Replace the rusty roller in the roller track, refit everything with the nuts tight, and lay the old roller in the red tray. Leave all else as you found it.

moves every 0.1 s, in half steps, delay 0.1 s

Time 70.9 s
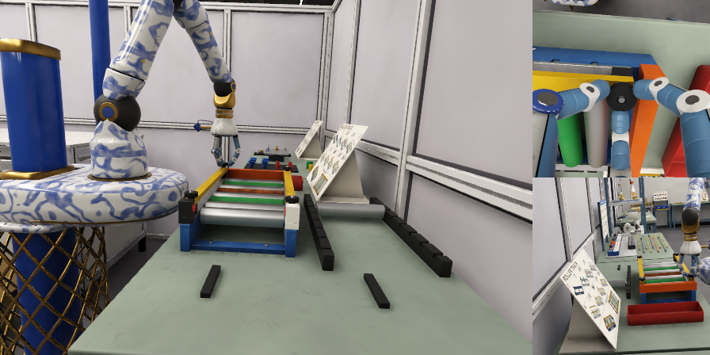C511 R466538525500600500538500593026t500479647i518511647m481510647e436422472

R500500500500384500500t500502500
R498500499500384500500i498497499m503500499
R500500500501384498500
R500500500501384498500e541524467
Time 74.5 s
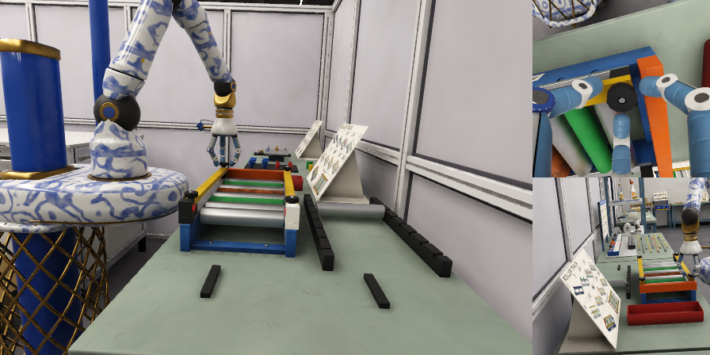C511 R466538525499600500580500560040t500472647i524514646m476514646e434421474

R498500499500616500500
R500500500500616500500
R500500500500618500500
R500498500500616500500
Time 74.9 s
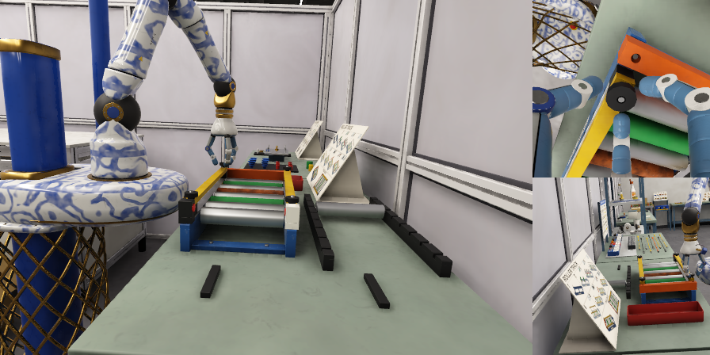C511 R466538525500600500597500475040t500472647i524514646m476514646e430420478

R500498500500616500500
R500500500500618500500
R498500499500616500500
R499500497500616500500
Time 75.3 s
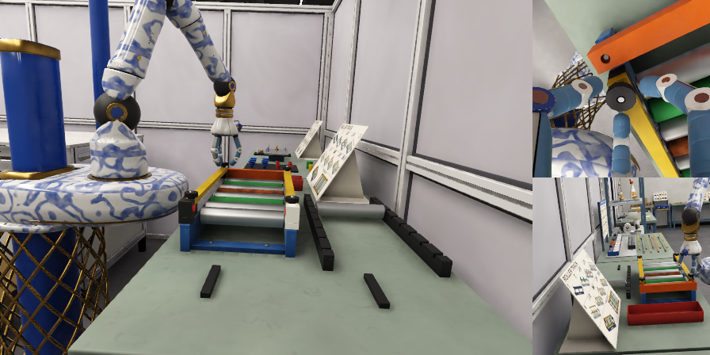C511 R466538525500600500541500409040t500472647i524514646m476514646e428420480

R500500500500608500500
R500500500500566500500
hold
R500498500500502500500
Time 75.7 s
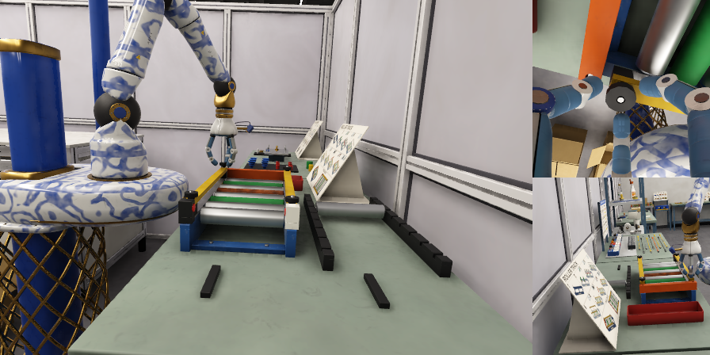C511 R466538525500600500469500405040t500472647i524514646m476514646e426420482

hold
Rt500504499i498499500m502498500
Rt500506499i496498500m504497500
R500500500500498500500t500506500
Rt500504500i496498500m504498500
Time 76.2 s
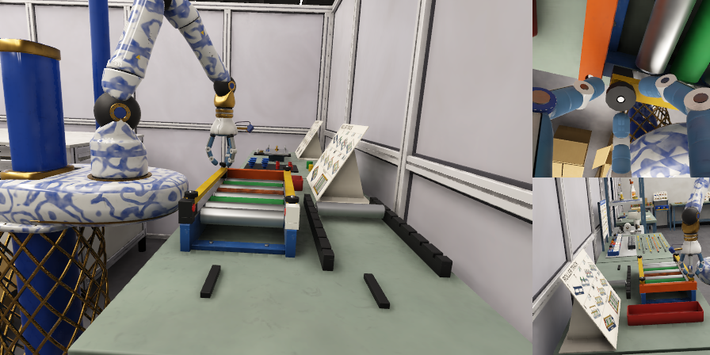C511 R466538525500600500468500405036t500475646i523513646m477513646e426420482

R500500500500498500500t500499500i499500500m501500500
Rt500504498i494496498m506496498
R500500500500490500500t500501500i499499500m501499500
R500500500500448500500t500504499i496497498m504497498e510500491
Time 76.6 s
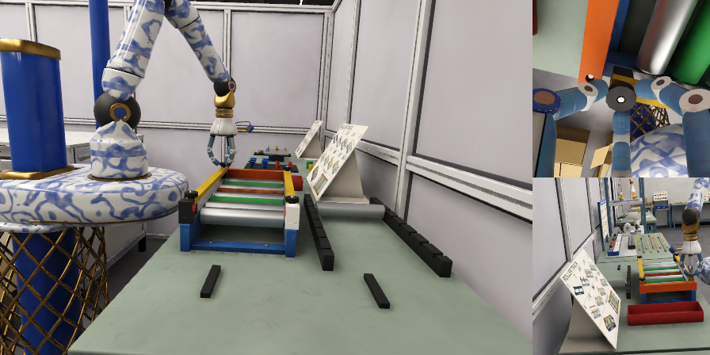C511 R466538525500600500470500405029t500478646i519512646m481511646e426420482

R500500500500404500500t500508497i490494495m510494495
R501500498500388500500t500513494i484489491m517491491
R500500500500384500500t500515493i483488490m519491490
R500500500500382500500
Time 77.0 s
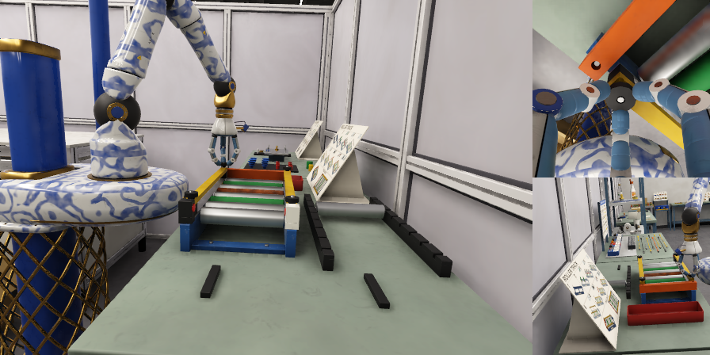C511 R466538525500600500529500404024t500480646i516511645m483509645e428420480

R500500500500382500500m517491491
R500500500500384500500i484488491
R500500500500384500500
R500500500500382500500
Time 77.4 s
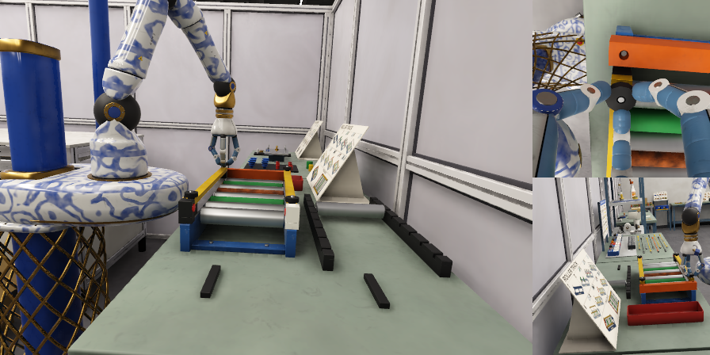C511 R466538525500600500593500462023t500480645i516511645m484510645e430420478

R500500500500382500500
R500500500500384500500e518504481
R500500500500384500500
R500500500500384500500i485487490m516490491
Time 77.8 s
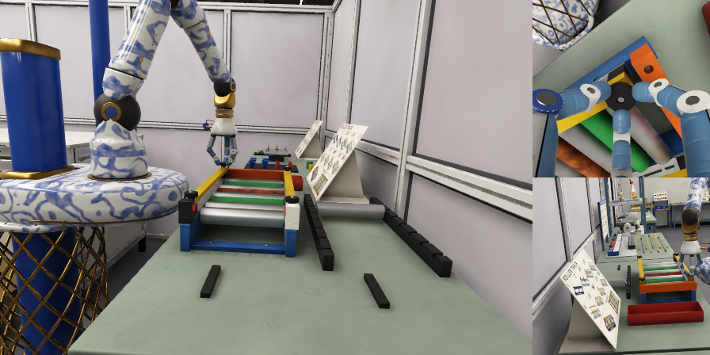C511 R467538525500600500587500549023t500480645i516511645m484510645e433421475

R498500499500384500500
R498500499500382500500
R498500499500382500500
R500500500500384500500e534514470
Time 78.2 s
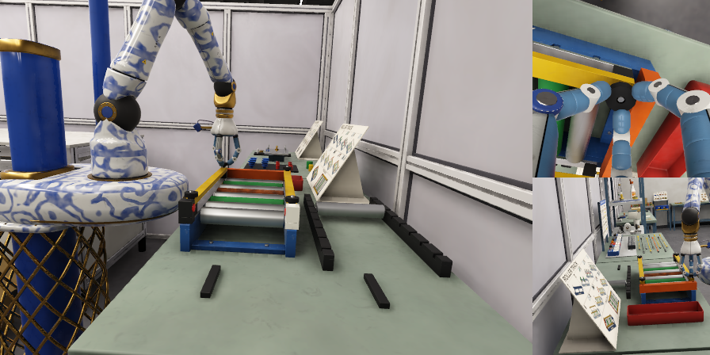C511 R466538525500600500517500599022t500480645i516511645m484510645e437422471

R501500498500384500500
R501500498500382500500
R500500500501382498500
R501500498501384498500
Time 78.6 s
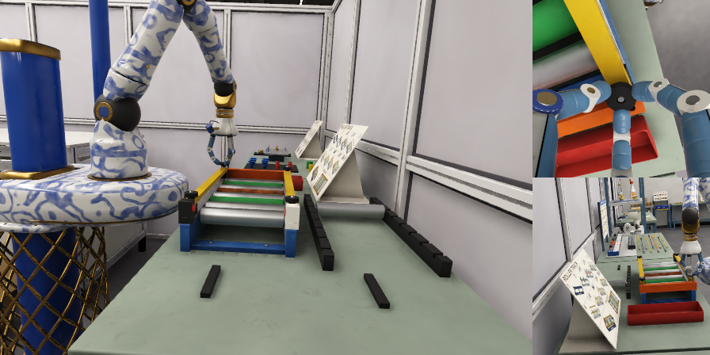C511 R466538525499600500433500574022t500480645i517511645m484510645e445426465

R501500498500384500500
R501500498500384500500e549538464
R501500498501384498500i485486491
R501500498501382498500
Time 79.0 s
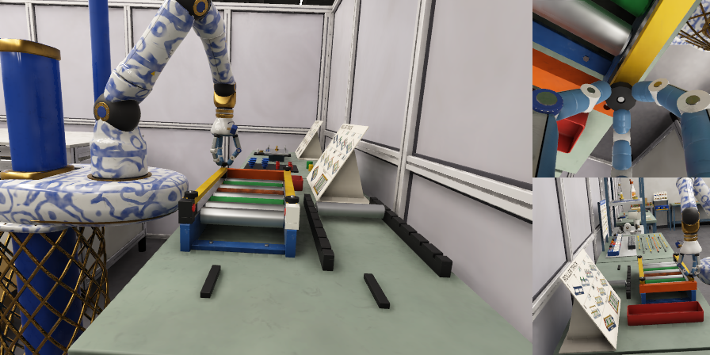C511 R466538525500600500400500496023t500480645i516511645m484510645e454432457

R502500501501394498500
R502500501500434500500
R500500500500476500500
Ri485488491m514490492
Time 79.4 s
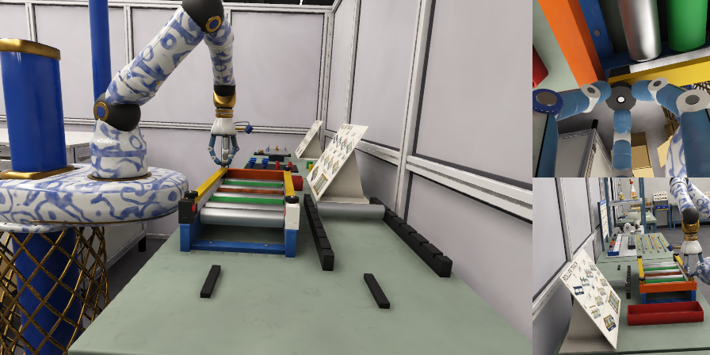C511 R466538525500600500429500430023t500480646i517510645m485510645e462440452

hold
Rt500510496i489491494m510492495
Rt500503498i496497498m504497498
R502500501500504500500t500499500i501500500m499500500
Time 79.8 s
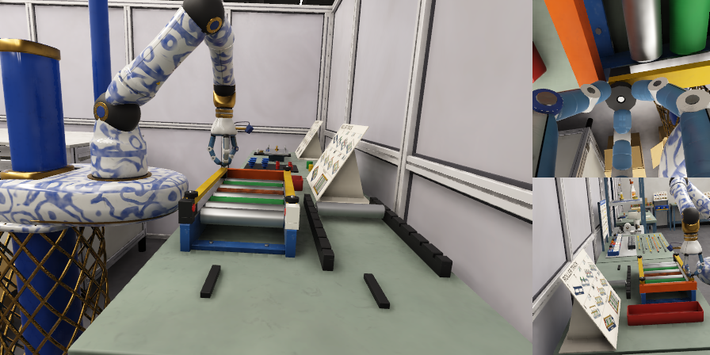C511 R466538525500600500431500428023t500480646i517510645m485510645e462440451

Rt500499500i501500500m499501500
R502500501500512500500t500498500i502500500m499501500
R500502500500550500500t500498500i502500500m499501500
R500502500499588502500t500496500i504502500m497501500
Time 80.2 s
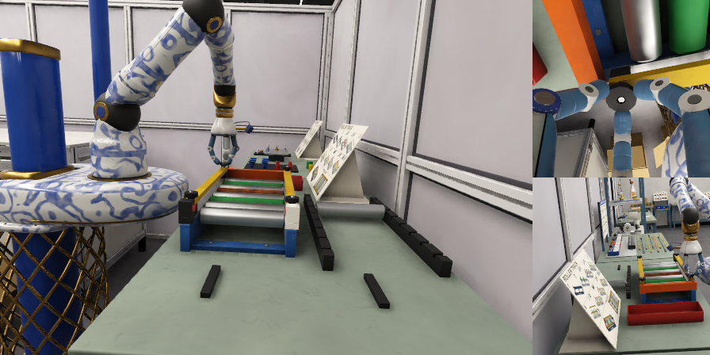C511 R466538525500600500428500431027t500478646i519511646m482512646e462440452

R500500500499606502500m497501499e464464524
R500498500500610500500i502501500
R500498500500608500500t500498500i501501500m497501500
R500498500499608502500i501501500m497501501
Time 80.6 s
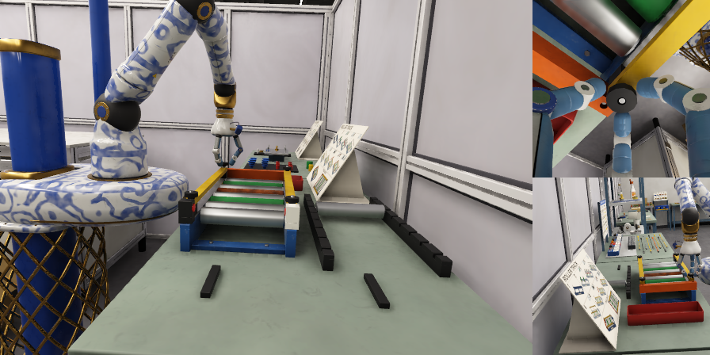C511 R467539525500600500400500499034t500475646i522512646m480513645e454432457

R500500500499610502500t500498501i502501501
R500500500500608500500m498500501
R500498500500608500500i501501501
R500498500500608500500
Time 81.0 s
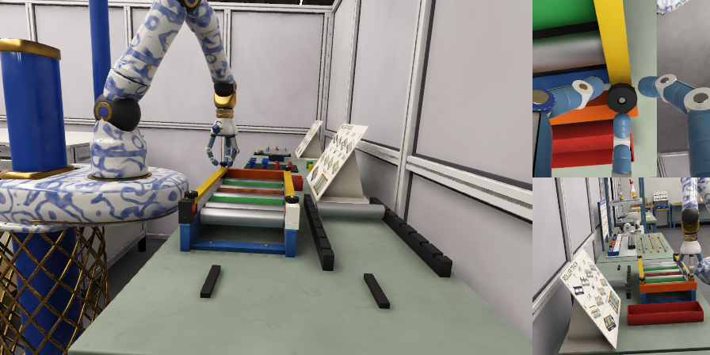C511 R467539525500600500431500572038t500473647i524513646m477514646e445426465

R500500500500608500500
R500500500502608501500e477490519
R500498500502606501500
R501498498499610502500
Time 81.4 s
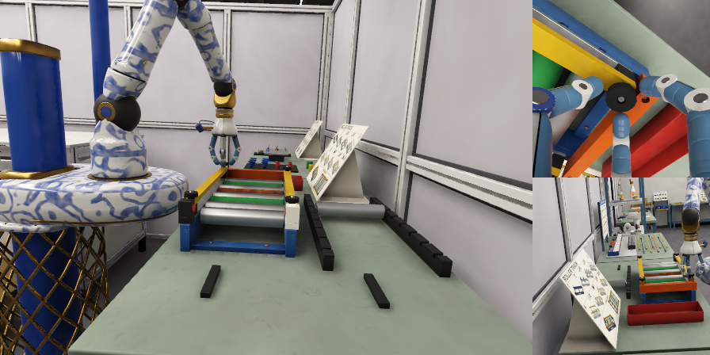C511 R467538525500600500507500600039t500472647i524514647m476514646e438422470

R500500500499608502500
R500500500500608500500
R501498498500608500500
R500498500500600500500
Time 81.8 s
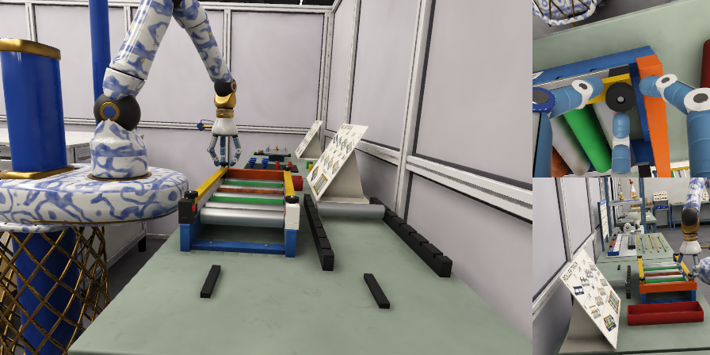C511 R467538525500600500579500562039t500472647i524514647m476514646e434421475

R500500500500564500500
hold
hold
hold
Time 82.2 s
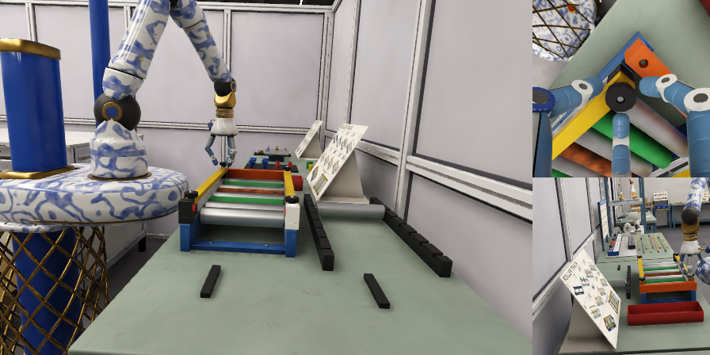C511 R467538525500600500598500517039t500472647i524514647m476514646e432420476

R498498499t500503500i497498500m502499500
R498498499500498500500t500505500i495497500m504498500
Rt500505500
R500500500500498500500t500505500i496497500m504498500
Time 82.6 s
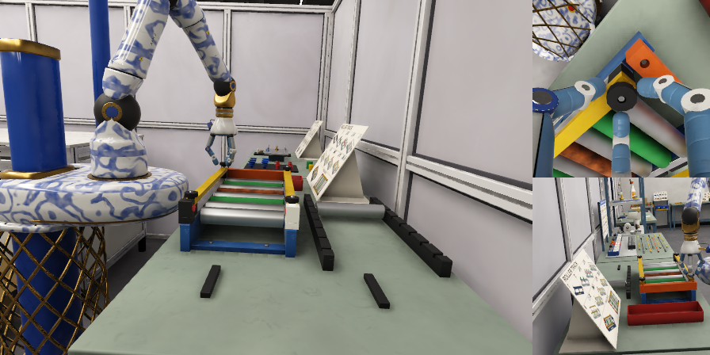C511 R466538525500600500598500518033t500476647i521512647m478512646e431420476

R500500500500496500500t500502499i497498499m502499499
R498500499500490500500t500506498i493496497m506496498
R498500499500454500500t500502499i498499499m501499499
R500500500500412500500t500505498i494496497m506497498e515504484
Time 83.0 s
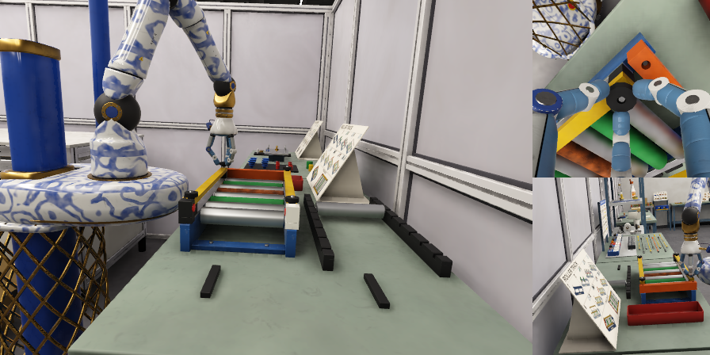C511 R466538525500600500596500527026t500480646i518510646m481511646e431420476

R501500498500394500500t500508497i489493495m511494496
R500498500500392500500t500510496i486492493m513492494
R500498500500394500500t500510496m512493494
R500500500500392500500
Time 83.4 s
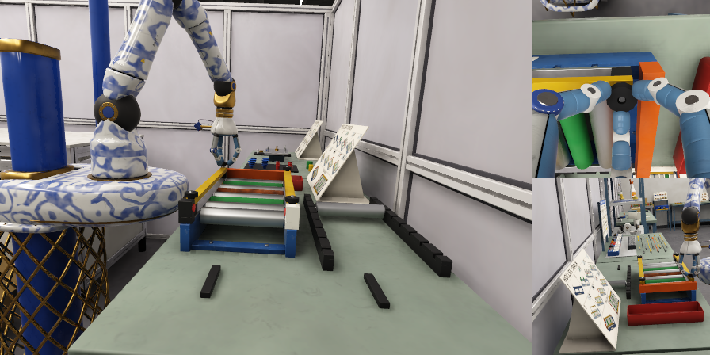C511 R466538525500600500548500587024t500481646i517510646m482510646e435421473

R500500500500390500500i488492494
R500500500500392500500t500509496e529512475
R500500500501392498500
R500500500501392498500m511495495
